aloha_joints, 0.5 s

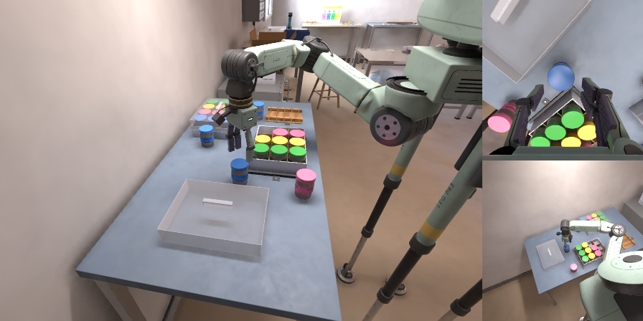R joints 50 108 -79 112 -69 93 18, 652 74 120, -1 -1 -100, 73 -69 0, 66. Torso joints 596. Base. Camera 526 656 506, 18 -80 -58, -98 -21 -1
[0.866, 1.892, -1.375, 1.961, -1.197, 1.628, 0.322, 0.55, 0.596, 0.000, 0.000, 0.000]

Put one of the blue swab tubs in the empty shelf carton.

[0.835, 1.891, -1.382, 1.941, -1.206, 1.625, 0.332, 0.55, 0.596, 0.000, 0.000, 0.000]
